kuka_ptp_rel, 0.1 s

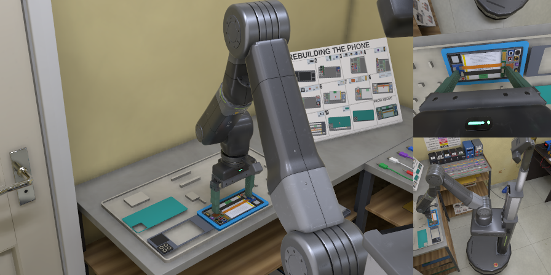R joints -5 48 92 0 40 -16, 544 -20 24, 0 0 -100, -37 93 0, 108. Torso joints 503. Base. Camera -556 429 866, 83 -28 -48, -32 -95 1

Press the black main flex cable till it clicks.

PTP_REL {A1 -0.25, A2 -0.31, A3 0.10, A4 0.00, A5 0.21, A6 0.25}
